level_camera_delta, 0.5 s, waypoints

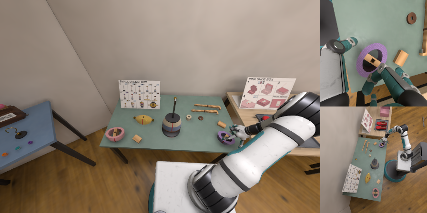R 550 790 384, -27 93 26, 86 11 50, 157, tips 0 -71 147, -20 7 93, 42 58 147, -69 95 129, -112 -36 129. Base. Camera 897, 0 75 66, 100 0 0

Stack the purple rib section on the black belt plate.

R522509493500504498501i500500500m500500500r500500500l500500501 B500500500
